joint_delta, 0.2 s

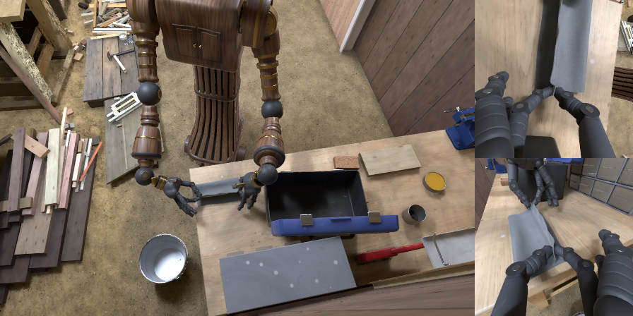R joints 44 -11 28 -116 73 163, 656 109 37, 3 93 -37, 100 0 8, 0, tips 0 -10 146, 23 78 145, 0 6 148, -23 78 145. L joints 27 18 79 39 -107 28, 588 286 46, 0 -37 -93, -91 -39 16, 0, tips 0 8 146, 23 -78 145, 0 -8 148, -23 -78 145. Torso joints 851. Camera 1065 326 1323, -44 -6 -90, -22 98 4

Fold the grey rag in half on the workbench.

R499499503499501502500t500511496i500500500m500482492r500500500 L499501501501500501500t500489495i500500500m500519491r500500500
